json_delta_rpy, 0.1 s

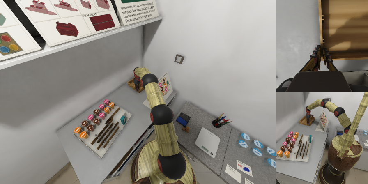R 821 -84 876, 0 0 -100, 48 -88 0, 7. Base. Camera 57 165 1748, 62 -21 -76, -32 -95 0

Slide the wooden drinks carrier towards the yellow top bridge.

{"arm": {"position": {"x": -4.4, "y": 5.5, "z": 0.0}, "grip": 0.00}}
